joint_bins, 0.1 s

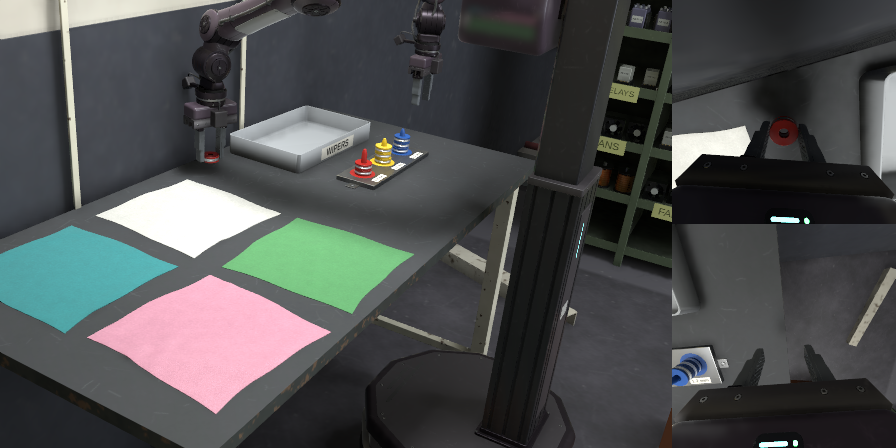R joints 69 73 -97 104 -65 -12 119, 388 -363 96, 0 0 -100, 0 -100 0, 56. L joints 74 13 -116 27 -60 17 93, 623 253 44, 1 0 -100, -34 -94 -1, 39. Torso joints 843. Base. Camera -427 1556 671, 43 -79 -43, -86 -51 8

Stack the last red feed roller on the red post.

128 128 128 128 128 128 128 131 138 141 132 156 122 120 138 70 128 128 128 128
